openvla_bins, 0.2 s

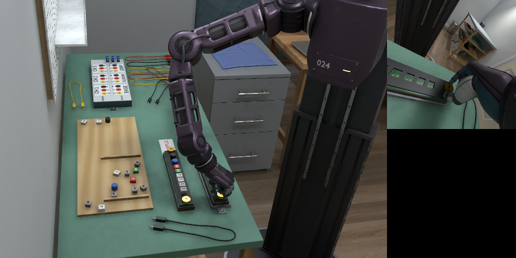R 80 192 1287, -7 84 54, 99 13 -6, 8, tips 12 25 104, 14 56 105, 5 36 59, -8 33 53, -18 33 48. Base. Camera 896, 7 -84 -54

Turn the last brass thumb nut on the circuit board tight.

128 128 128 122 200 174 0 128 129 128 128 127 127 128 128 127 128 128 127 128 129 127 128 128 128
